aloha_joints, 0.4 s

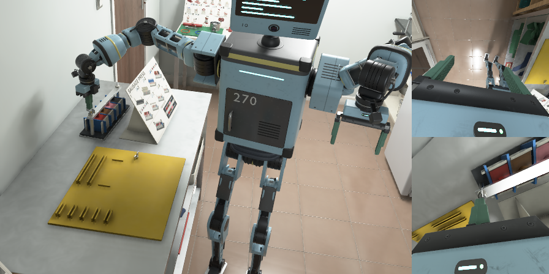R joints 78 115 -96 83 -79 68 60, 111 -756 176, -2 -1 -100, -100 8 2, 0. L joints -27 145 38 74 134 -93 18, 478 355 506, 0 0 -100, 0 -100 0, 110. Torso joints 518. Base. Camera 1564 244 1130, -81 -24 -54, -33 94 7
[-0.469, 2.522, 0.660, 1.285, 2.331, -1.618, 0.322, 1.00, 1.355, 2.006, -1.673, 1.446, -1.381, 1.193, 1.053, 0.00, 0.518, 0.000, 0.000, 0.000]

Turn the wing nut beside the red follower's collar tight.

[-0.459, 2.518, 0.660, 1.290, 2.330, -1.619, 0.323, 1.00, 1.404, 1.975, -1.725, 1.349, -1.368, 1.188, 0.779, 0.00, 0.517, 0.000, 0.000, 0.000]
